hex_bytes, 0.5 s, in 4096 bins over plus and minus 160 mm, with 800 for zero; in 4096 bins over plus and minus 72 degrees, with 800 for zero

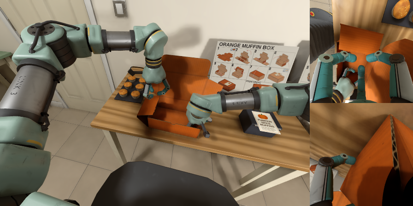R 207 505 403, 23 87 44, -94 8 32, 28, tips 0 -22 134, 19 11 132, -19 11 132. L -3 373 441, 1 100 3, -45 -2 89, 26, tips 0 21 132, 18 -11 132, -18 -10 133. Base. Head 14 44. Camera 523, 0 70 72, 100 0 0

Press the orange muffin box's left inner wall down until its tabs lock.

800800800800800800D088007FD7F3800800800800800800802807809801801805D11800800800800800800800800800800800800800800
